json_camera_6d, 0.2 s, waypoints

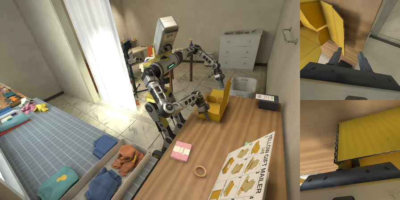R 455 138 1098, 52 84 19, 57 -50 65, 10. L 680 -122 1329, 24 97 -9, 69 -10 72, 50. Base. Camera 773, -15 -84 -52
{"right": {"position": [0.455, 0.138, 1.098], "rotation": [-0.636, 0.228, 0.738, 0.574, -0.500, 0.649], "gripper": 0.010}, "left": {"position": [0.680, -0.122, 1.329], "rotation": [-0.682, 0.237, 0.692, 0.691, -0.105, 0.716], "gripper": 0.050}, "base": [0.000, 0.000, 0.000]}

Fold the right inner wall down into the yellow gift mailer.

{"right": {"position": [0.457, 0.141, 1.099], "rotation": [-0.619, 0.248, 0.745, 0.578, -0.500, 0.645], "gripper": 0.009}, "left": {"position": [0.694, -0.119, 1.344], "rotation": [-0.747, 0.311, 0.588, 0.596, -0.078, 0.799], "gripper": 0.050}, "base": [0.000, 0.000, 0.000]}
